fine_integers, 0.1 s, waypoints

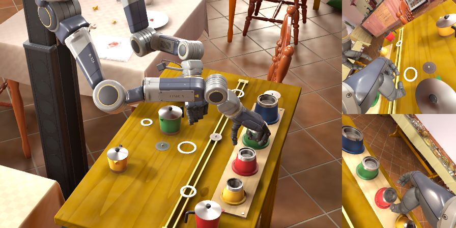R 668 -154 120, 0 0 -100, 89 45 0, 63, tips 15 7 124, 24 86 125, 6 86 125, -10 40 66, -21 39 60. L 453 -80 86, 0 0 -100, -47 88 0, 10, tips 17 -27 106, 18 -60 107, 6 -43 73, -10 -40 65, -21 -39 59. Base. Camera 908 -1452 1159, -29 76 -59, 93 36 0
66753,-15442,12044,-16493,-26714,17,6328,1498,728,12434,2377,8562,12514,594,8551,12543,-1008,4018,6582,-2120,3872,5984,45308,-8023,8621,-7558,30482,19,971,1689,-2719,10602,1827,-6047,10674,643,-4334,7328,-985,-4005,6505,-2113,-3896,5868,0,0,0

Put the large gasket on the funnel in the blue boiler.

66730,-15423,12054,-16491,-26715,18,6338,1506,738,12436,2374,8582,12513,590,8562,12541,-1011,4022,6503,-2094,3863,5991,45622,-8965,5320,-3159,31261,2,635,1789,-3119,10602,1806,-6036,10655,558,-4339,7449,-1071,-4008,6602,-2068,-3897,5820,44,-73,-3
